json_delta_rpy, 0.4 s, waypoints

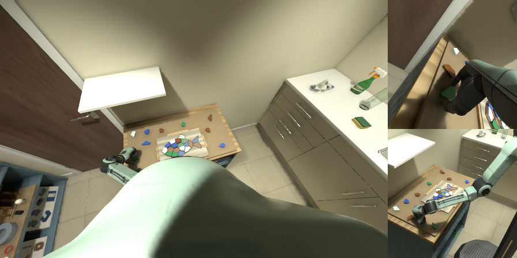R 498 378 41, -3 -21 -98, 99 -11 0, 30, tips 19 22 149, 19 90 150, 8 53 89, -13 48 79. Base. Camera 98 -11 986, 52 -9 -85, -17 -99 0

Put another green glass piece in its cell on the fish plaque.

{"arm": {"position": {"x": 0.1, "y": 0.2, "z": -1.0}, "rotation": {"roll": 0.1, "pitch": 0.0, "yaw": 0.0}, "grip": 0.22, "thumb": {"thumb_x": 0.0, "thumb_y": 4.0, "thumb_z": 0.0}, "index": {"index_x": 0.0, "index_y": -5.0, "index_z": 0.0}, "middle": {"middle_x": 0.0, "middle_y": 0.0, "middle_z": 0.1}, "ring": {"ring_x": 0.0, "ring_y": 0.0, "ring_z": -0.6}}}
